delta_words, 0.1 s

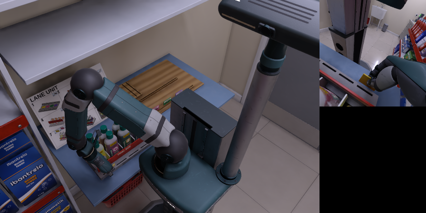R -222 1087 642, 10 93 35, 67 20 -72, 0, tips 14 41 123, 21 53 125, 4 53 125. Base. Camera 2022, 1 72 69, 100 -1 0

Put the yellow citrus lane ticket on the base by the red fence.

R left 3 down 9 away 1 tipaway 0t505538476i498470482m501484491 B500500500
